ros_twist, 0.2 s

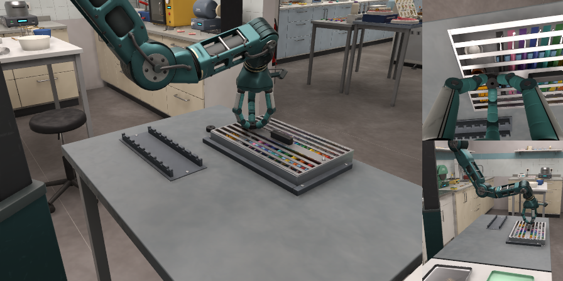R 493 -234 55, 0 1 -100, -91 -40 0, 21, tips 0 -20 152, 16 9 151, -16 9 151. Base. Camera -347 -496 402, 83 38 -42, 41 -91 -2

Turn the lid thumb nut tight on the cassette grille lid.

twist: {linear: {x: -0.003, y: -0.002, z: 0.004}, angular: {x: -0.02, y: -0.02, z: -1.84}}
gripper: {position: 0.006}
thumb: {thumb_x: 0.000, thumb_y: 0.000, thumb_z: 0.000}
index: {index_x: 0.000, index_y: 0.000, index_z: 0.000}
middle: {middle_x: 0.000, middle_y: 0.000, middle_z: 0.000}
cmd_vel: {linear: {x: 0.000, y: 0.000}, angular: {z: 0.00}}
